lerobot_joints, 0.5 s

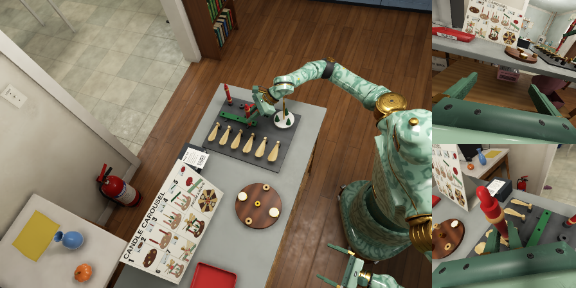R joints 98 58 -58 102 -134 81 3, 673 -285 184, 75 23 -62, 29 -96 -1, 16. L joints -52 62 35 144 -49 -7 -69, 432 288 17, 87 -47 -17, -47 -88 3, 110. Torso joints 180. Base. Camera 598 398 1263, 18 -46 -87, -98 1 -20
{"right_j1.pos": 98.5, "right_j2.pos": 57.6, "right_j3.pos": -57.9, "right_j4.pos": 102.5, "right_j5.pos": -134.4, "right_j6.pos": 81.2, "right_j7.pos": 3.2, "right_grip.pos": 15, "left_j1.pos": -51.5, "left_j2.pos": 62.4, "left_j3.pos": 34.6, "left_j4.pos": 143.8, "left_j5.pos": -49.4, "left_j6.pos": -7.3, "left_j7.pos": -69.1, "left_grip.pos": 100, "t1.pos": 180.4, "forward.pos": 0.0, "left.pos": 0.0, "turn_left.pos": 0.0}

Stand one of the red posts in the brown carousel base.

{"right_j1.pos": 104.1, "right_j2.pos": 42.8, "right_j3.pos": -64.6, "right_j4.pos": 104.6, "right_j5.pos": -145.2, "right_j6.pos": 87.7, "right_j7.pos": 16.1, "right_grip.pos": 0, "left_j1.pos": -51.8, "left_j2.pos": 62.3, "left_j3.pos": 35.0, "left_j4.pos": 143.9, "left_j5.pos": -49.3, "left_j6.pos": -7.2, "left_j7.pos": -69.0, "left_grip.pos": 100, "t1.pos": 179.4, "forward.pos": 0.0, "left.pos": 0.0, "turn_left.pos": 0.0}
